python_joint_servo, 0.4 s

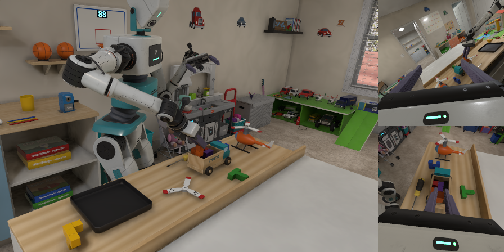R joints 53 90 -78 110 -50 35 -69, 434 -310 128, 40 62 -67, 84 -54 1, 22. L joints 6 21 32 137 -80 86 -47, 379 172 373, 48 -87 -11, -84 -42 -33, 128. Torso joints 366. Base. Camera 547 -1340 574, -15 93 -34, 98 18 6
right.servo_j([0.934, 1.575, -1.366, 1.915, -0.875, 0.613, -1.205])
right.gripper.move(0.022)
left.servo_j([0.102, 0.373, 0.564, 2.398, -1.403, 1.494, -0.815])
left.gripper.move(0.128)
torso.move(0.366)
base.move(0.000, 0.000, 0.000)

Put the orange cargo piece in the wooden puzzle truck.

right.servo_j([0.929, 1.572, -1.369, 1.911, -0.873, 0.607, -1.212])
right.gripper.move(0.000)
